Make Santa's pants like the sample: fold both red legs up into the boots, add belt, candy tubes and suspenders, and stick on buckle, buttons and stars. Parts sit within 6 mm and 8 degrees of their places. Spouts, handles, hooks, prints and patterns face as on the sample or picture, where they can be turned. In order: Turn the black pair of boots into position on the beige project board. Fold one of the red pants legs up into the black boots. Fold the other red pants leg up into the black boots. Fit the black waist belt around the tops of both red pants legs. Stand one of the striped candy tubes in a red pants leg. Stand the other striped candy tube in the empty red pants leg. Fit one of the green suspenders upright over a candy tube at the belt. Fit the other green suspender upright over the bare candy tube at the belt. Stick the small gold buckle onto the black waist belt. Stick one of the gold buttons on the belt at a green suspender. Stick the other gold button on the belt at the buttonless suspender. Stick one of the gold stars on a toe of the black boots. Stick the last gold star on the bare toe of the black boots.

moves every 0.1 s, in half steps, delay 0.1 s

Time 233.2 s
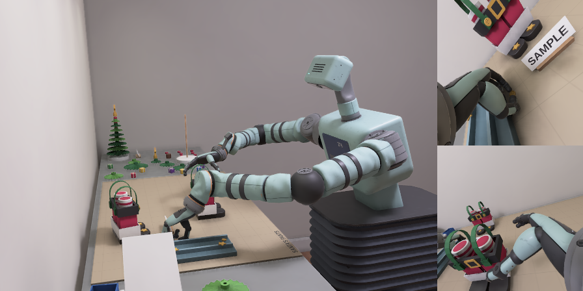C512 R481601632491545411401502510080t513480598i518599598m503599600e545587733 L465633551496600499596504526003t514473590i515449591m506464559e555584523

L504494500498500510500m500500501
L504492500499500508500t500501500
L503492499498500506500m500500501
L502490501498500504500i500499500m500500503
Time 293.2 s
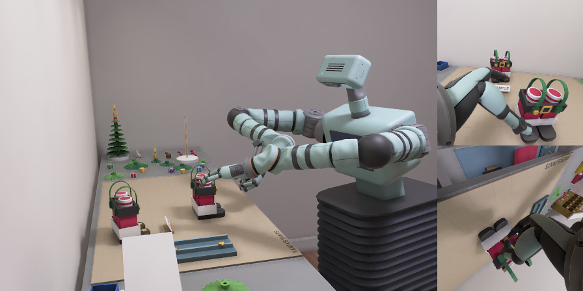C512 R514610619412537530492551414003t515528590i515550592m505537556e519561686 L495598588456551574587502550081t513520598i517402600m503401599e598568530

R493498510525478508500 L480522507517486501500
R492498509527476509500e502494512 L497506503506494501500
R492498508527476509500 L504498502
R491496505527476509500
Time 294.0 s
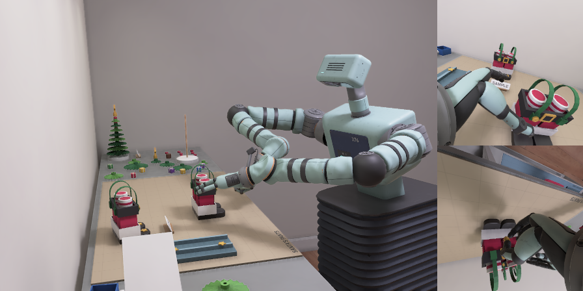C512 R506609621401515505509582444003t515528590i515550592m505537556e519559692 L492602588451545574583498556081t513520598i517402600m503401599e597575532

R481496503527476509500
R481496503527476509500
R481496503527476509500
R480496502527476509500
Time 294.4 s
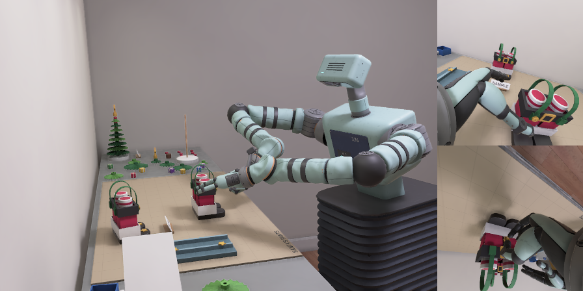C512 R502609621401509491512591461003t515528590i515550592m505537556e520558695 L492601588451545574583498556081t513520598i517402600m503401599e597575532

R480496502527476509500
R480496502527476509500
R480496502525476508500
R481494503525478508500
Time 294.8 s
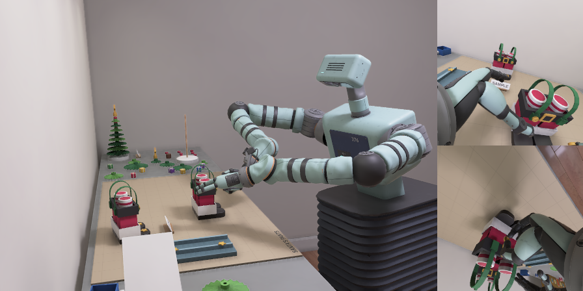C512 R497609620403506475511598483003t515528590i515550592m505537556e520557698 L492601588451545574583498556081t513520598i517402600m503401599e597575532

R490494502515488504500
L502496501
R503498499
hold
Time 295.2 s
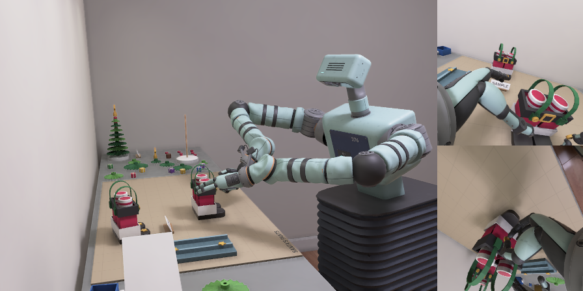C512 R496609620405507470510599490003t515528590i515550592m505537556e520556699 L492601588451545574583498556081t513520598i517402600m503401599e597575532

hold
hold
R496496500 L491506520
R488496497499502497500 L482516538500502500500
R484496497498504495500 L480518541
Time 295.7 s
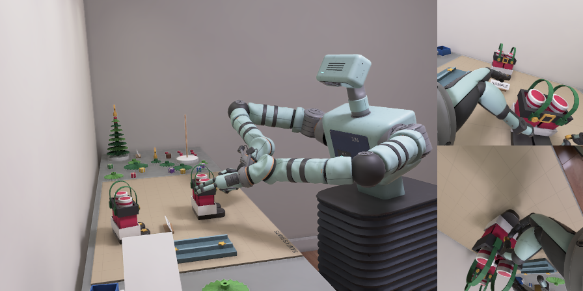C512 R495608620405507470510599490003t515528590i515550592m505537556e520556699 L490603591451545575583498555081t513520598i517402600m503401599e594577535

R486496496498504495500 L482514536
L487510531
L491506527
R502496501 L492504525
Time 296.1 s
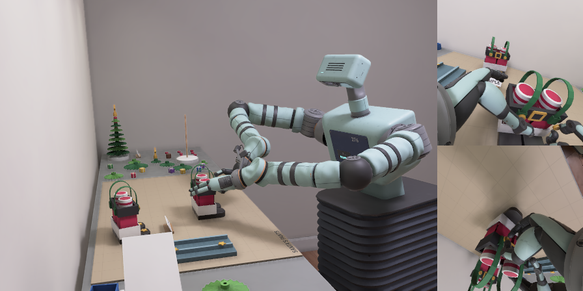C512 R492609620404509472513599489003t515528590i515550592m505537556e520556699 L486607599452545575584498555081t513520598i517402600m503401599e589581540

L492504523e484504522
L496502515e487502514
Le495502507
hold
